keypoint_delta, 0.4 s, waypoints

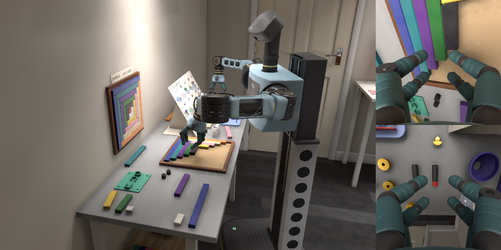R 191 584 1940, -4 99 -14, -97 0 24, 28, tips 19 -22 131, 19 22 131, -19 22 131, -19 -22 131. L 0 601 1234, -32 94 9, 86 33 -39, 28, tips 18 22 131, 19 -22 131, -19 -22 131, -19 22 131. Base. Camera 675, -1 38 92, 100 1 0

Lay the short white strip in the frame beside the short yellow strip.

R450505532441489456465489500t500501499i500500500m500500500r500499500 L425498388508501479522508517t500500500i500500500m500500500r500500500 B500499500
